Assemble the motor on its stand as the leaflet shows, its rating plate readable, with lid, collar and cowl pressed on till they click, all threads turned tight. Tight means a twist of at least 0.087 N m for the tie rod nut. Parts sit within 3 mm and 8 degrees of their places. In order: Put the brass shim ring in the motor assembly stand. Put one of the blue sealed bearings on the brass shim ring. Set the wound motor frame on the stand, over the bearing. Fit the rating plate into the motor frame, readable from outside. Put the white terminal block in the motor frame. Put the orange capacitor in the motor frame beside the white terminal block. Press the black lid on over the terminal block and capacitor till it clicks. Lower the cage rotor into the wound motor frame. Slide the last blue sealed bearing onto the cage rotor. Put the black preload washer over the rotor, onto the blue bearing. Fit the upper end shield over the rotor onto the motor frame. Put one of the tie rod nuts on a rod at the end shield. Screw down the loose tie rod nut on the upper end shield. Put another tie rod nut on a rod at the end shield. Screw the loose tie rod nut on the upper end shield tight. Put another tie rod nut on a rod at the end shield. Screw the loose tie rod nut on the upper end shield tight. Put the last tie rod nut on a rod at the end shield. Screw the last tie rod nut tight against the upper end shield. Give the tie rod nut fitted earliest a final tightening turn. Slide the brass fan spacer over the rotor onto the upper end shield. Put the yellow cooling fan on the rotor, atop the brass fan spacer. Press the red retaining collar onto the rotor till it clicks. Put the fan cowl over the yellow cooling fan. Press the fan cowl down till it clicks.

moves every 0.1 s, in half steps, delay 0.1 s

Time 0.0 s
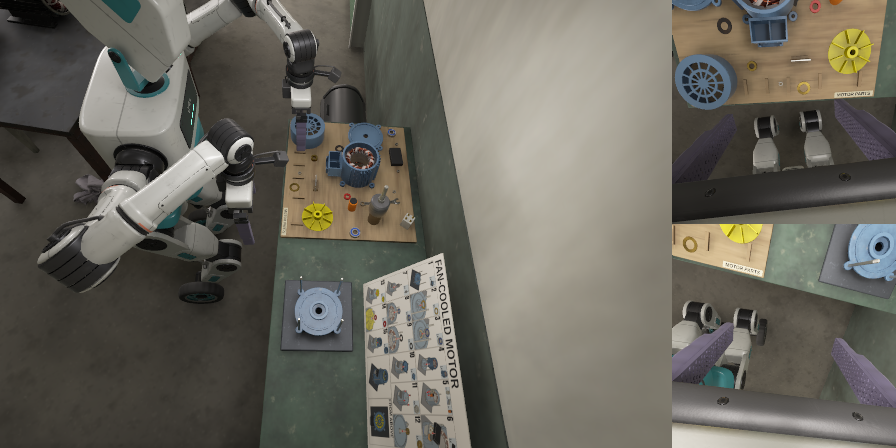C562 R467689353500600500509500400128e414638302 L493696429500600500509500400128e456640493

hold
R500496500 L500496500
R500482500e500482500 L500482500e500482500
R500466500e500464500 L500466500e500464500
R500454500e500456500 L500454500e500456500
R500448500e499454502 L500448500e499456498
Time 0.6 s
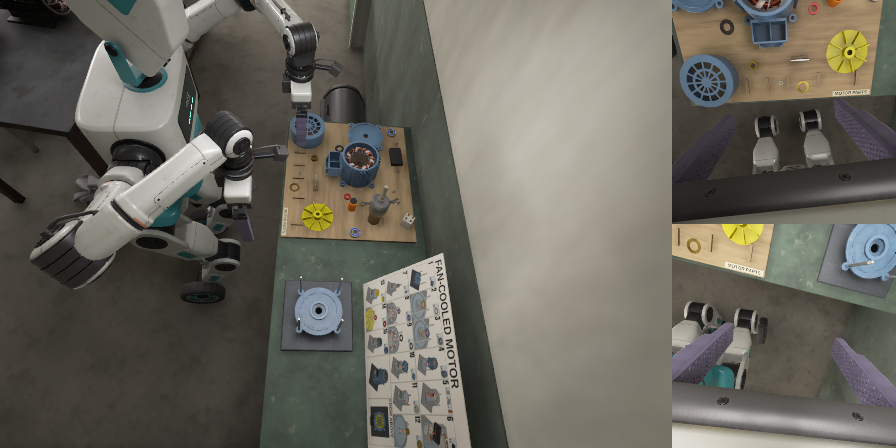C562 R467685353500600500509500400128e414633302 L493692429500600500509500400128e455636493

R500452500e499456502 L500452500e499456498
R500460500e500460500 L500460500e500460500
R500462500e500462500 L500462500e500462500
R500464500e500462500 L500464500e500462500
R500470500e501464498 L500470500e501464502
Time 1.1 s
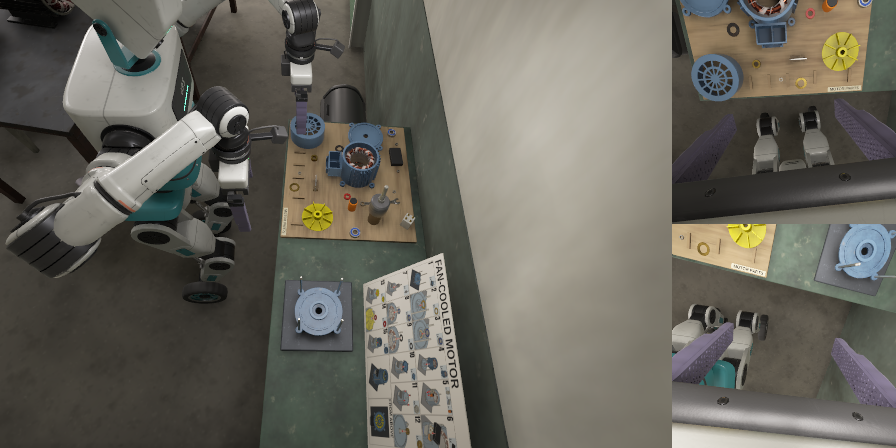C562 R467671353500600500509500400128e414621303 L493678429500600500509500400128e455624492

R500484500e501476496 L500484500e503474503
R500496500
hold
hold
hold
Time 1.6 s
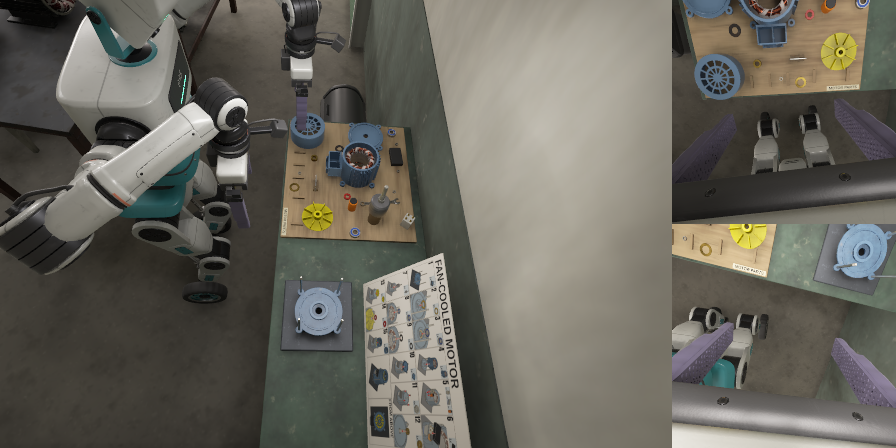C562 R467668353500600500509500400128e414616302 L493675429500600500509500400128e456619493

L500500500500502500500
L499510498500508500500
L498524494500520500460
L497552489500540500460
L495580483500562500460
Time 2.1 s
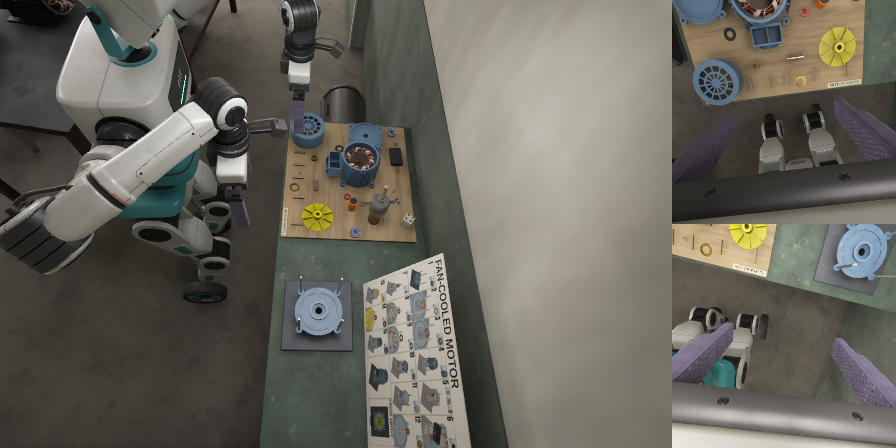C562 R467668353500600500509500400128e414616302 L493679428500600500497500400128e456620493

L494602479500578500500e525552501
L495614476500588500500e526558496
L492618475500594500460e526564490
L492620475500594500460e523568487
L492620475499592498460e520570483
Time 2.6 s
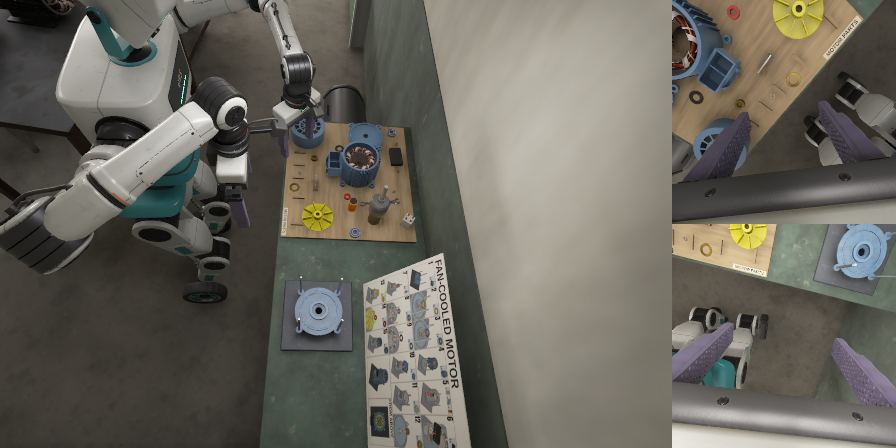C562 R467668353500600500509500400128e414616302 L491709422499600500426500433088e464635492

L493616477498588499500e516570485
L494604481500574500500e511558480
L497588484500556500500
L497560490499534498500
L499534498499516498500
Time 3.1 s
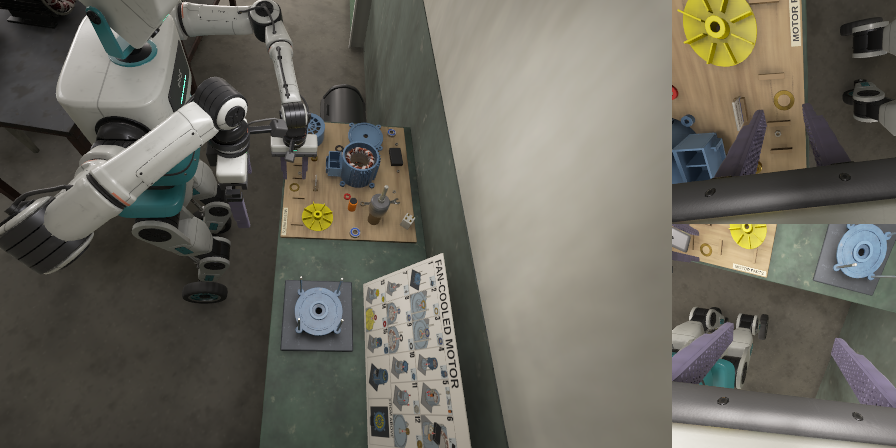C562 R467668353500600500509500400128e414616302 L489738416499600501400499495048e468653486

L500514500
hold
hold
hold
L500506500
L500514500
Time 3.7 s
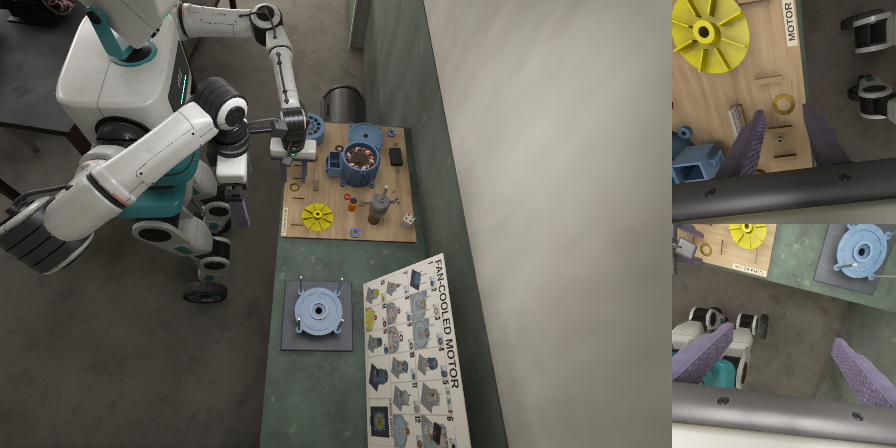C562 R467668353500600500509500400128e414616302 L489741416500600500400500499048e468656486

L499526498
L499534498
L500536500
L500534500
L500524500
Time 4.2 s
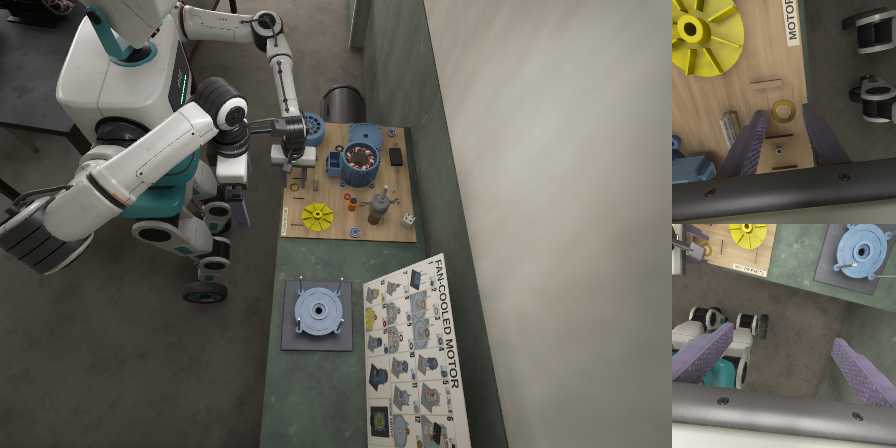C562 R467668353500600500509500400128e414616302 L489749416500600500400500499048e468660485

L500516500
hold
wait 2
L500504500500500500480
hold
hold
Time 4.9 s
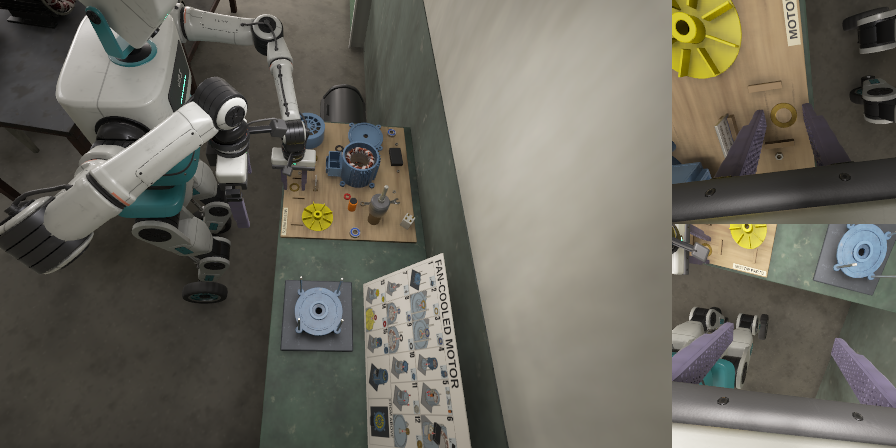C562 R467668353500600500509500400128e414616302 L489751416500600500400500499048e468662485

hold
hold
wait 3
L500490500
L500474500e501480504
L500454500e500470506
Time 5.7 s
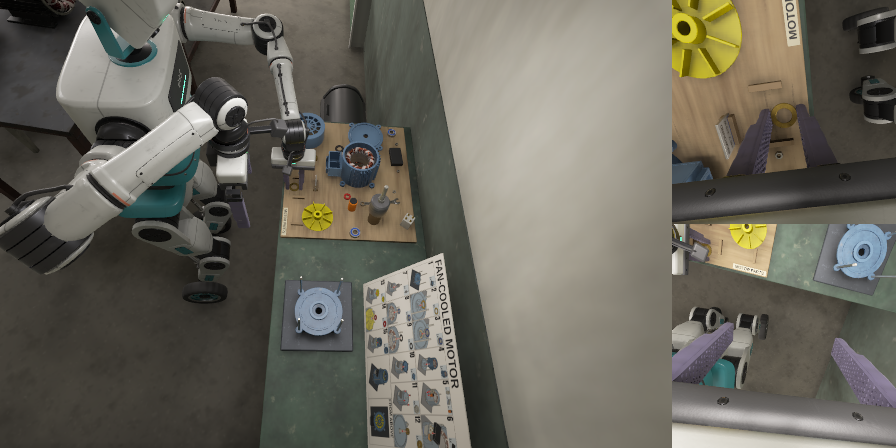C562 R467668353500600500509500400128e414616302 L489750416500600500400500499033e468662485

L500444500e498466509
L500454500e499470502
L500470500e499482502
L500486500
hold
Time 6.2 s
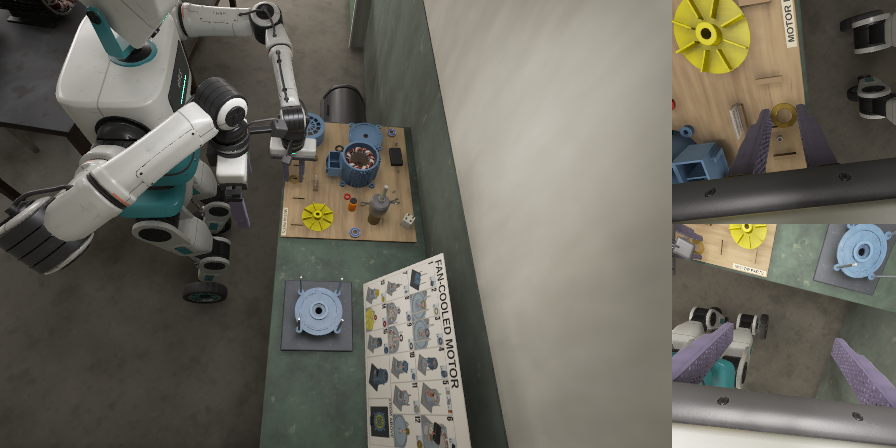C562 R467668353500600500509500400128e414616302 L489739416500600500400500499033e468655486

hold
E502500
E517501
E545504
E578507
E609510
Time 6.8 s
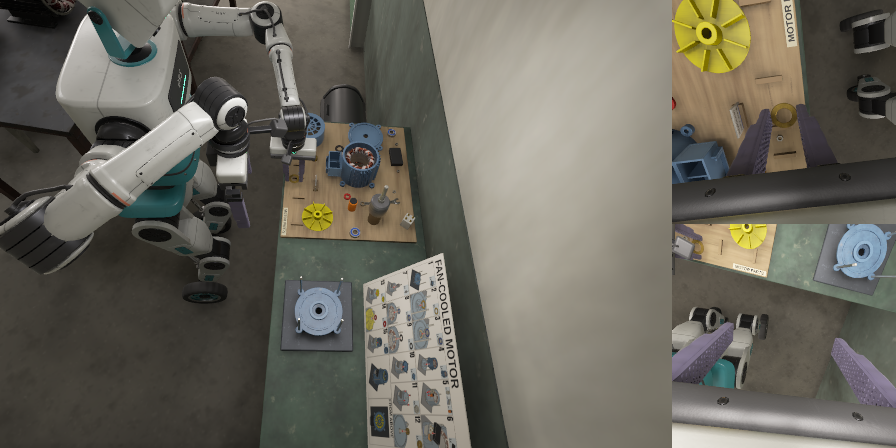C562 R467668353500600500509500400128e414616302 L489739416500600500400500499033e468654486

E629511
E636512
E628511
E608509
E575506
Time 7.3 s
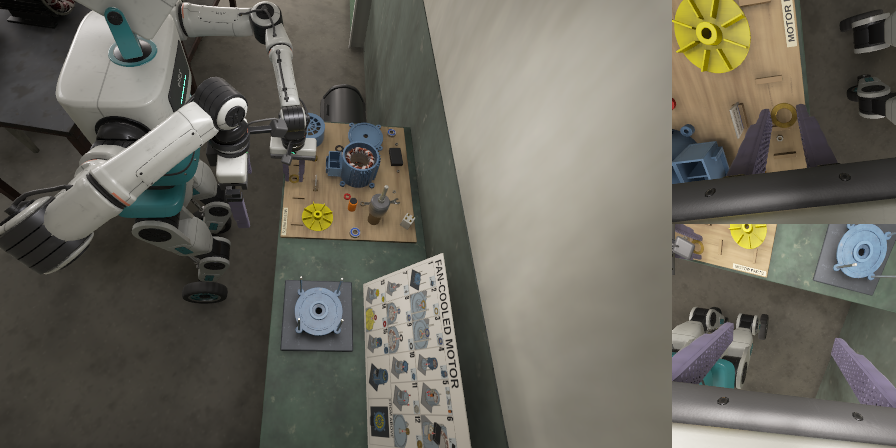C562 R467668353500600500509500400128e414616302 L489739416500600500400500499033e468654486

hold
hold
hold
hold
hold
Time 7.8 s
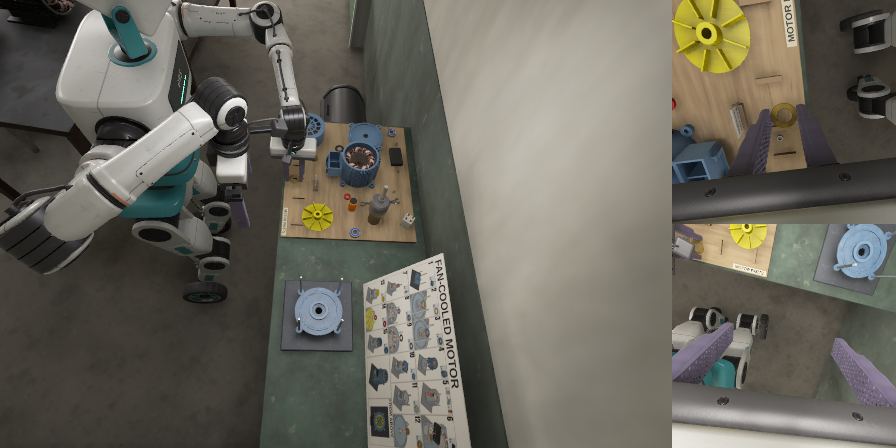C562 R467668353500600500509500400128e414616302 L489739416500600500400500499033e468654486

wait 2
B500500499
B500500494
B500500486
B500500478
B500500471
R498500499 B500500464
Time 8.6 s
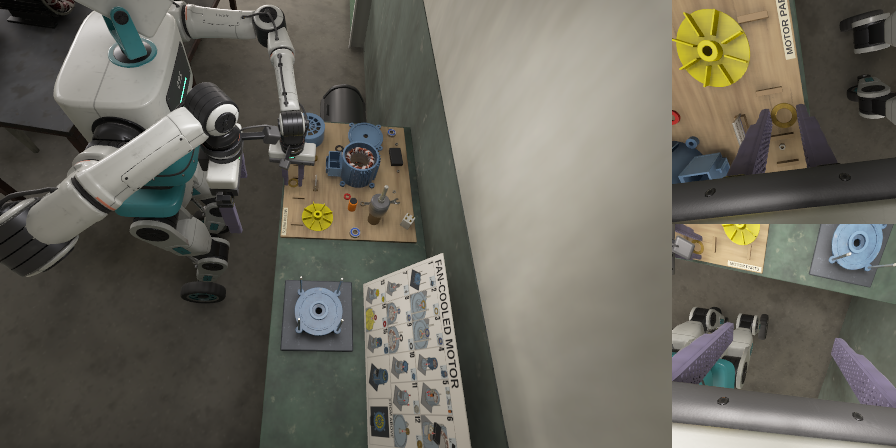C562 R463668348500600500504500400128e409616301 L489739411500600500400500504033e470654483

L500500497 B500500457
B500500451
B500500446
B500500440
B500500435
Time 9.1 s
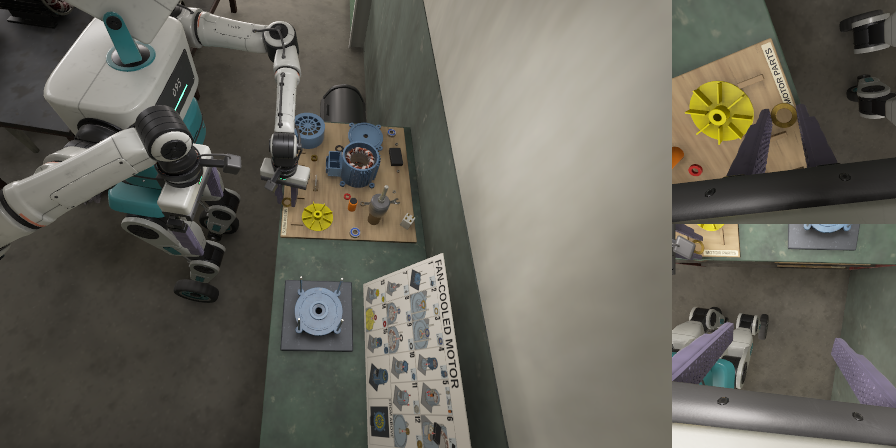C562 R450668336500600500488500401128e387616298 L485739393500600500402500521033e479655466

R498500499 B500500430
B500500427
B500500424
B500500422
B500500420
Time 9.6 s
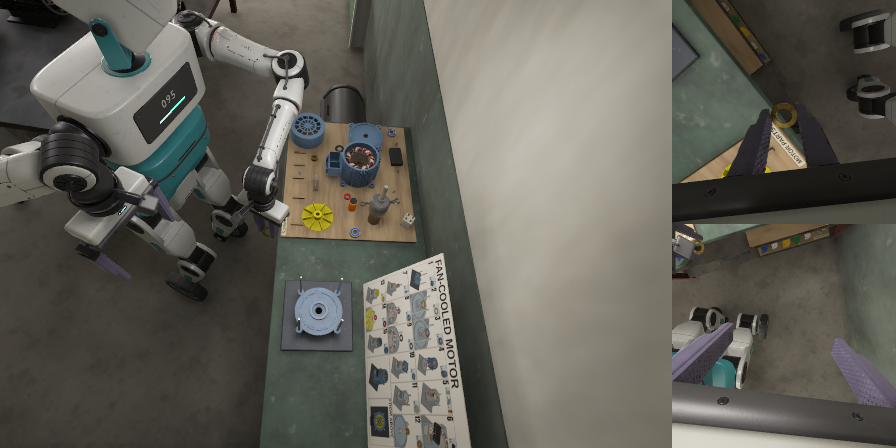C562 R423668322500600500461500408128e353617302 L473739367500600500411500546033e487655439

B500500419
B500500419
L500498500498502500500 B500500420
B500500421
L500500500500500500500 B500500422
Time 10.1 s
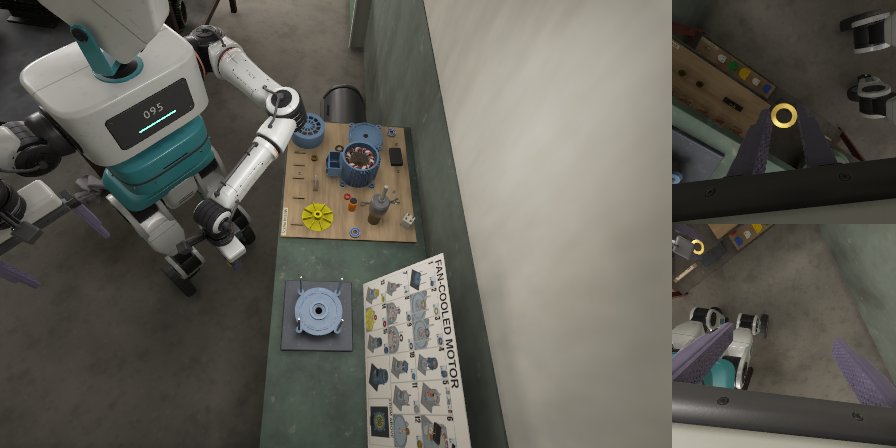C562 R386668314500600500432500426128e316617317 L448739340500600500433500574033e486654406

B500500425
B500500429
R500500500 B500500433
B500500437
B500500442
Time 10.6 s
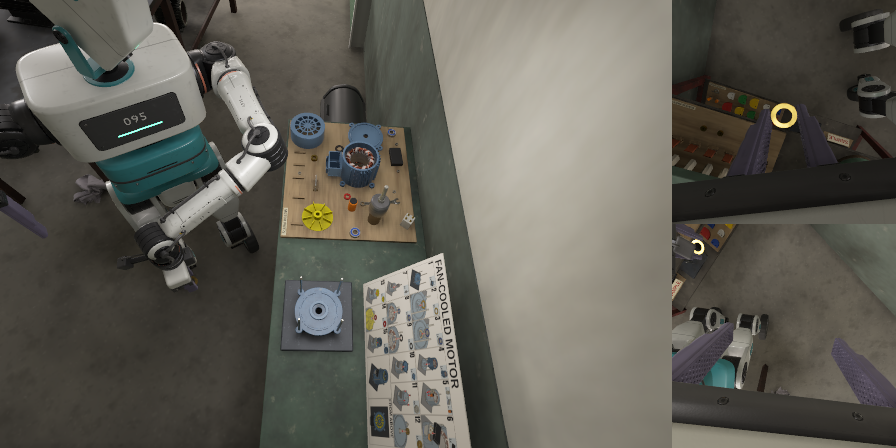C562 R356668317500600500415500448128e289617341 L422739325500600500456500590033e477655378

B500500448
B500500454
R502500499 B500500461
B500500468
L503500501 B500500475
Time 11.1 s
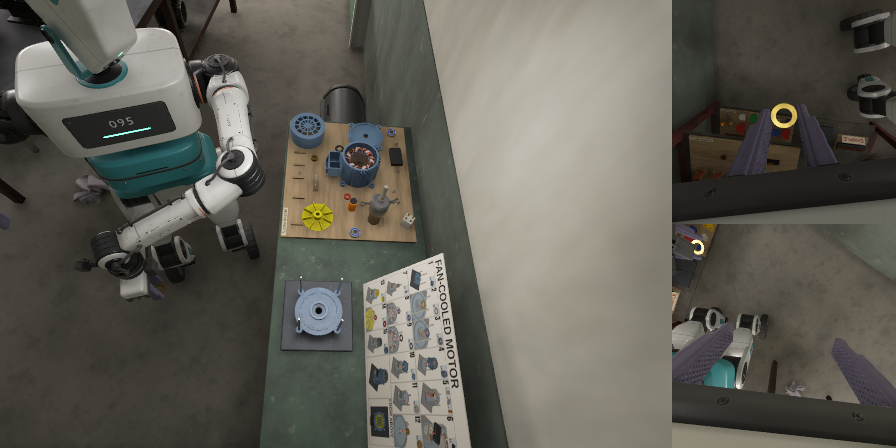C562 R337668324500600500407500465128e275617361 L404739320500600500473500596033e466655360

B500500482
B500500489
R503500500 B501500496
B508500500
R502500499 L502500499 B520500500
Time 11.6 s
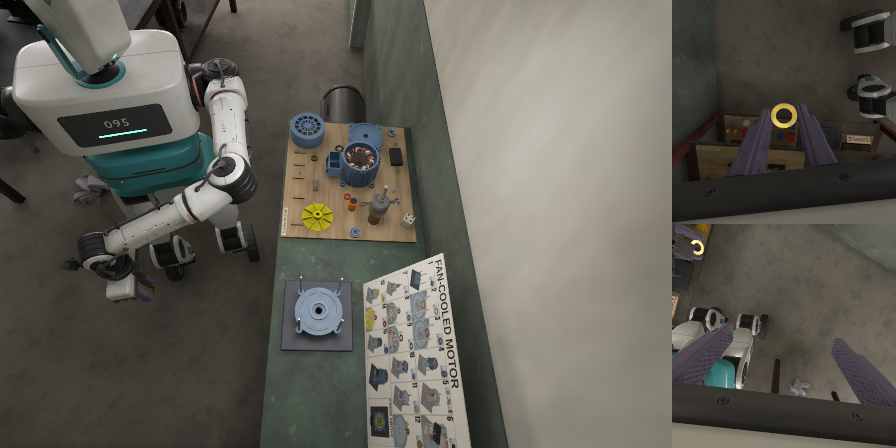C562 R332668326500600500405500469128e271616367 L399739319500600500478500598033e462654355

B533500500
B543500500
B551500499
B557500499
B561500499
